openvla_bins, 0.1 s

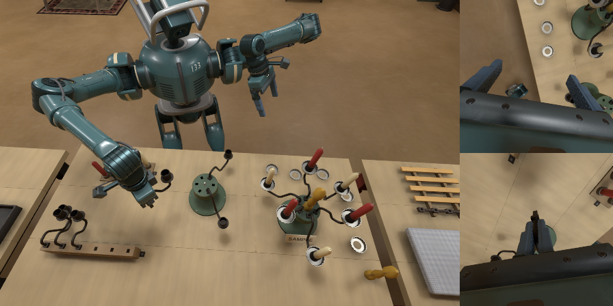R -248 142 648, -3 57 82, -65 -63 42, 8. L 142 -183 772, 36 68 64, -47 72 -50, 110. Base. Camera 846, 1 -56 -83

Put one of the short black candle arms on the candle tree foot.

148 118 131 127 139 143 0 128 128 128 128 128 128 255 128 128 128
